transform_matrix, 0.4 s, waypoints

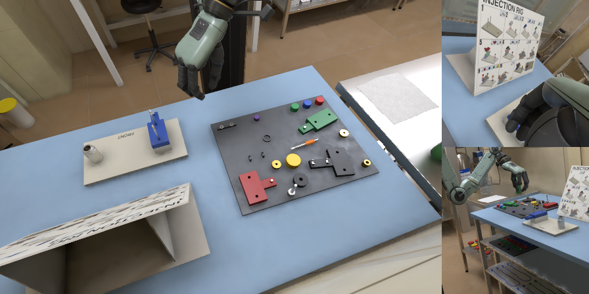R 518 101 184, 1 0 -100, 79 -61 1, 26, tips 20 34 148, 31 78 149, 8 78 149, -13 48 79. Base. Camera 936 246 600, -51 -14 -85, -20 98 -4
matrix: 0.608 0.794 0.008 0.518 0.794 -0.608 -0.005 0.101 0.001 0.010 -1.000 0.184; gripper: 0.026; thumb: 0.020 0.034 0.148; index: 0.031 0.078 0.149; middle: 0.008 0.078 0.149; ring: -0.013 0.048 0.079
base: 0.000 0.000 0.000

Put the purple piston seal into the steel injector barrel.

matrix: 0.609 0.793 0.002 0.460 0.793 -0.609 0.002 0.228 0.003 0.000 -1.000 0.103; gripper: 0.027; thumb: 0.020 0.033 0.148; index: 0.031 0.080 0.150; middle: 0.008 0.079 0.149; ring: -0.013 0.048 0.080
